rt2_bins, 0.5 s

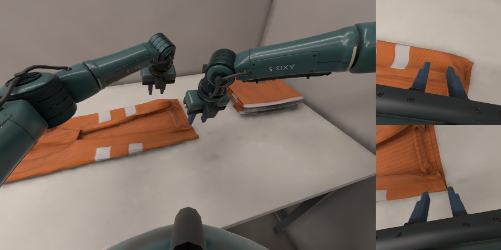R 512 -29 894, 29 21 -93, 33 -94 -10, 36. L 677 124 899, 40 24 -88, 32 -94 -11, 33. Base. Head 0 43. Camera 113 0 1242, 73 0 -68, 0 -100 0

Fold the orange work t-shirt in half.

0 116 153 128 128 127 129 172 128 128 128 128 128 128 178 140 103 128 128 128
